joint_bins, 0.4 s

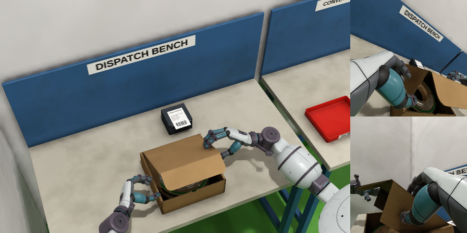R joints 40 21 -21 80 120 -53 -54, 744 -14 1045, 3 91 -41, 52 34 78, 51, tips 21 22 153, 30 93 155, 6 94 154. L joints 33 58 -29 97 112 -32 16, 701 284 1038, 6 -90 -43, -100 -5 -3, 51, tips 21 -22 153, 30 -94 155, 6 -94 154. Torso joints 550. Base. Camera -230 619 2610, 59 -28 -76, -45 -89 -2

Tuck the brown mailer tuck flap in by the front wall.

128 128 128 127 128 128 128 101 128 129 128 127 127 128 128 128 128 128 130 143 150 125 135 104 109 128 128 128 128 128 128 128 128 128 128 128 128 128
